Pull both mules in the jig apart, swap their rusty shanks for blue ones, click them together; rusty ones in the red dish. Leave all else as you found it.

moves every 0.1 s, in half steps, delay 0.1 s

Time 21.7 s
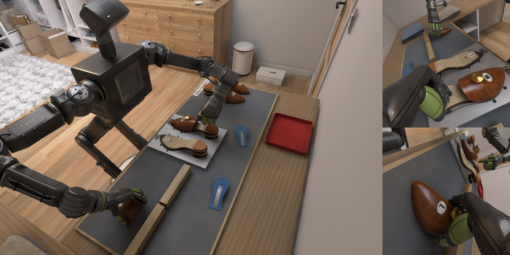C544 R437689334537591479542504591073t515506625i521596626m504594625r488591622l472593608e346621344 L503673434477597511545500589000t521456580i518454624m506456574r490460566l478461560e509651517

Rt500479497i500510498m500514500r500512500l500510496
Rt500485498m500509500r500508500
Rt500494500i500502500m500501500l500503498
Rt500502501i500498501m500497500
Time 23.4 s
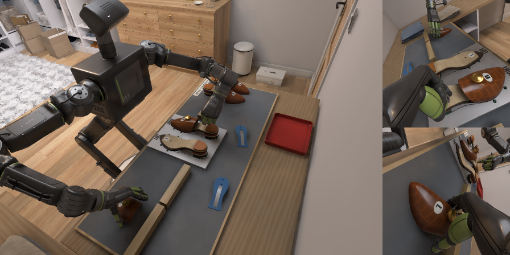C544 R437686334537591479542504591096t515491624i521602625m504603625r488603622l473598605e345621345 L503673434477597511545500589000t521456580i518454624m506456574r490460566l478461560e509651517

R516418543
R528444573
R539468592
R543482602
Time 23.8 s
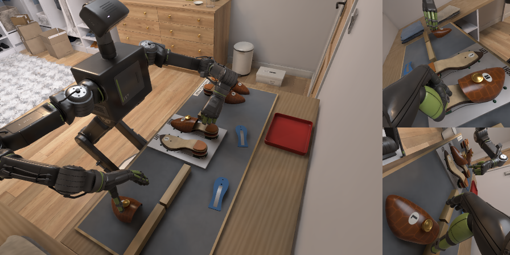C544 R442670345537591479542504591096t515491624i521602625m504603625r488603622l473598605e345622345 L503673434477597511545500589000t521456580i518454624m506456574r490460566l478461560e509651517

R543490604
R541492604
R541490604502502498500
R541490604
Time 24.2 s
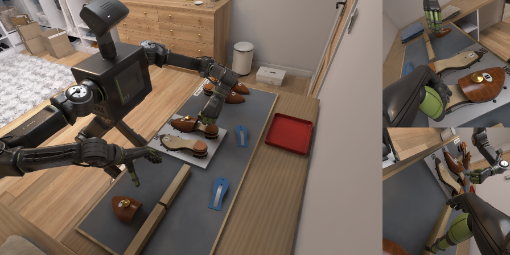C544 R451668367537591479542504591096t515491624i521602625m504603625r488603622l473598605e355626340 L503673434477597511545500589000t521456580i518454624m506456574r490460566l478461560e509651517

R541490604
R541490604502500500500
R541490604e615526482
R543490604e626522490
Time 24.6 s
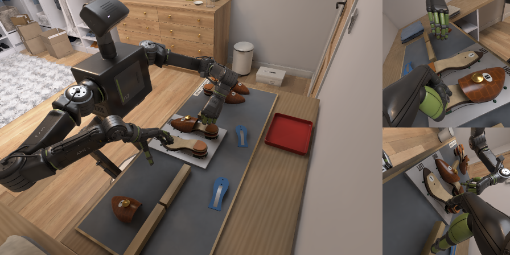C544 R461667389537591479543503590096t515491624i521602625m504603625r488603622l473598605e377633335 L503673434477597511545500589000t521456580i518454624m506456574r490460566l478461560e509651517

R543492602502502498500e634520505
R543494602 Le502496502
R545492602
R547494602
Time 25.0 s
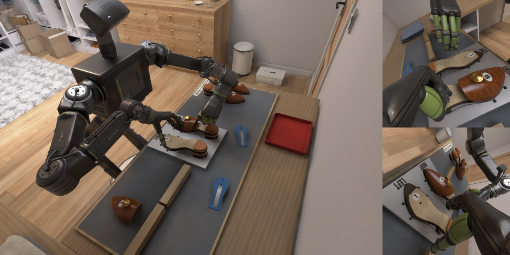C544 R471665410537590479544502590096t515491624i521602625m504603625r488603622l473598605e408636338 L503673434477597511545500589000t521456580i518454624m506456574r490460566l478461560e509650517

R549496600
R551498598502500500500
R548514590
R540540576
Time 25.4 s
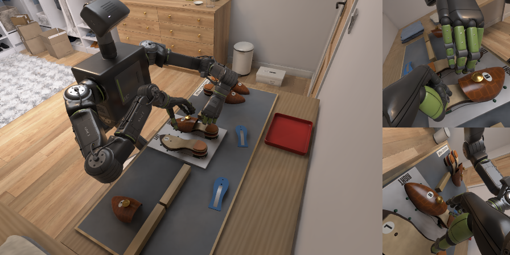C544 R483665431537591480544502590096t515491624i521602625m504603625r488603622l473598605e433638352 L503673434477597511545500589000t521456580i518454624m506456574r490460566l478461560e509650517

R527556551
R511558523
R500542504
R496520498
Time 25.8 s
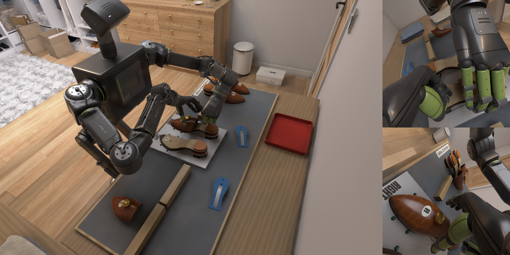C544 R488675440537591480544502590096t515491624i521602625m504603625r488603622l473598605e438644358 L504673435477597511545501589000t521456580i518454624m506456574r490460566l478461560e509650517

hold
R498498500
hold
hold
hold
